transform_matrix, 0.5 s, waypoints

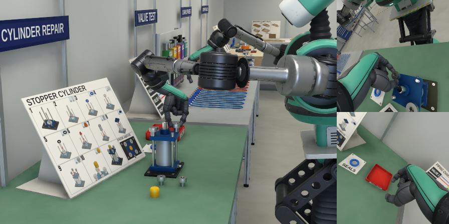R 447 -289 230, 0 0 -100, 100 -1 0, 23, tips 15 20 124, 15 73 125, 6 44 75, -10 40 66, -22 39 60. L 463 66 147, 0 1 -100, 78 63 1, 9, tips 13 -29 124, 15 -63 125, 6 -44 73, -10 -40 65, -21 -39 59. Base. Camera 178 1563 525, 20 -96 -22, -98 -20 0
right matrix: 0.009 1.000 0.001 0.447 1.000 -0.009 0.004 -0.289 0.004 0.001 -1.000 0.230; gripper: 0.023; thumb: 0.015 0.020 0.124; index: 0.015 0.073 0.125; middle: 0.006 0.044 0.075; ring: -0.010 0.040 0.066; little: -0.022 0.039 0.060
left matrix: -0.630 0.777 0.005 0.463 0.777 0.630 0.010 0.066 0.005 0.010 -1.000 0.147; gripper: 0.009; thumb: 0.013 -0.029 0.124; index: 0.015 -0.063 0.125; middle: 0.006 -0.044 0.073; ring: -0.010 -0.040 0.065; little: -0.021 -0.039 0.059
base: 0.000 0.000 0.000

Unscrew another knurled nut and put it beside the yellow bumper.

right matrix: 0.009 1.000 0.002 0.447 1.000 -0.009 0.002 -0.288 0.002 0.002 -1.000 0.230; index: 0.015 0.072 0.125; middle: 0.007 0.044 0.074; little: -0.021 0.039 0.060
left matrix: -0.972 -0.235 0.000 0.462 -0.235 0.972 0.004 0.070 -0.001 0.003 -1.000 0.146; gripper: 0.000; thumb: 0.018 -0.046 0.119; index: 0.019 -0.046 0.119; middle: 0.006 -0.044 0.068; ring: -0.010 -0.040 0.061; little: -0.021 -0.039 0.055
